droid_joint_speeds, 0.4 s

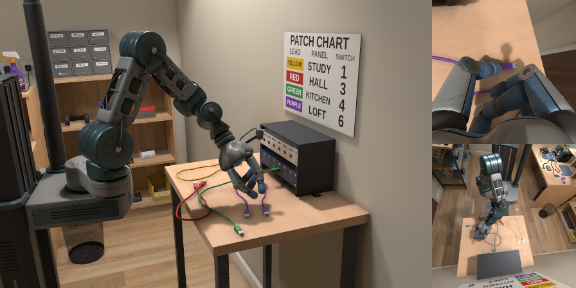R joints 64 -95 23 124 43 20 152, 532 -166 904, 41 -50 -76, -78 -63 0, 17, tips 0 -18 158, -15 0 130, 0 18 157, 23 0 97. Torso joints 568. Base. Camera 233 -1149 1372, 18 94 -30, 98 -20 -4

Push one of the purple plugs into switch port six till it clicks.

[-0.33, 0.54, 0.22, -0.67, 0.10, 0.86, 0.29, 0.90, 0.000, 0.000, 0.000, 0.000, 0.000, 0.000, 0.000, 0.000, 0.000, 0.000, 0.000, 0.000, -0.015, 0.000, 0.000, 0.000]
